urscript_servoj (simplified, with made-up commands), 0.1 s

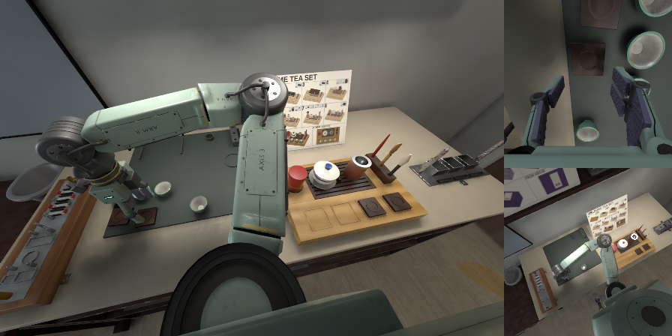R joints 23 108 -83 123 -70 87 10, 518 258 82, -1 -1 -100, 100 1 -1, 67. Torso joints 604. Base. Head -11 50. Camera 231 -14 529, 63 -12 -77, -19 -98 0
servoj([0.3966, 1.8925, -1.4404, 2.1432, -1.2219, 1.5128, 0.1758])
rq_move(112)
set_torso([0.604])
set_base([0.000, 0.000, 0.0000])
set_head([-0.1915, 0.8740])

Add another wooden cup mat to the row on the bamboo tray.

servoj([0.3462, 1.8734, -1.4947, 2.1354, -1.2710, 1.4727, 0.2055])
